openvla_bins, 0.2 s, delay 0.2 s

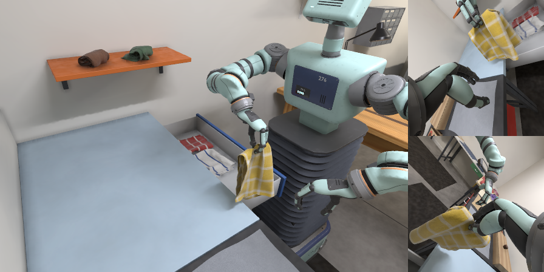R 153 36 716, 2 93 38, 56 30 -77, 0, tips 12 35 104, 18 46 105, 4 47 105. L 267 176 602, -16 81 56, 94 30 -16, 43, tips 13 -11 104, 18 -68 105, 3 -67 105. Base. Camera 1414, 3 -84 -53

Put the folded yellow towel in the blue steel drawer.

143 129 134 129 129 125 0 128 127 128 128 128 128 128 128 128 128 128 128 128 128 128 138 128 128 128 128 128 128 128 128 128 128 128 128
